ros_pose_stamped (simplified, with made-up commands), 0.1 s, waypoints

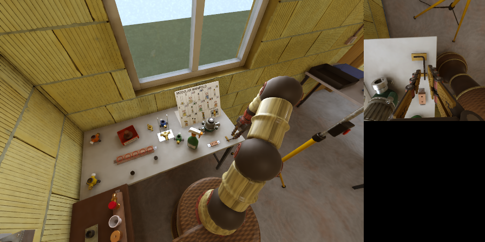R 398 -421 61, 0 16 -99, -100 2 0, 20. Base. Camera 45 157 942, 57 -23 -79, -38 -93 0
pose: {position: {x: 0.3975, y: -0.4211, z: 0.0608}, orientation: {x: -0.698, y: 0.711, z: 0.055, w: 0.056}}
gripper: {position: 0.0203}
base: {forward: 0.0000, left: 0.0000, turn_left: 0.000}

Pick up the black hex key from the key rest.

pose: {position: {x: 0.3974, y: -0.4208, z: 0.0302}, orientation: {x: -0.697, y: 0.713, z: 0.052, w: 0.055}}
gripper: {position: 0.0161}
base: {forward: -0.0001, left: 0.0002, turn_left: 0.000}
